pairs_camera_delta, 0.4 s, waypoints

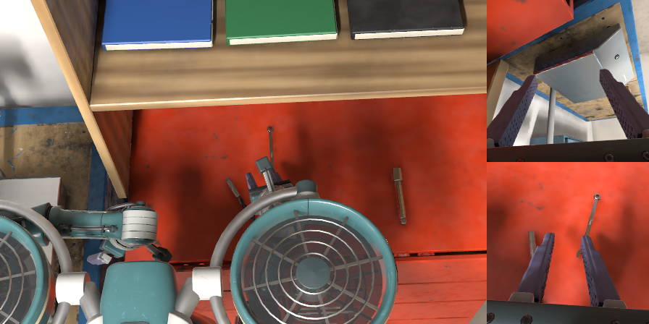R 35 27 1511, -16 -32 93, 97 -24 8, 34. L -270 150 1456, -43 18 89, -41 84 -37, 80. Camera 1409, -5 -47 -88

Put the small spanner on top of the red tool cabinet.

R: position x=+23 y=-44 z=+23 rotation rx=+1.4 ry=+6.0 rz=+11.7 | L: position x=+0 y=+0 z=+0
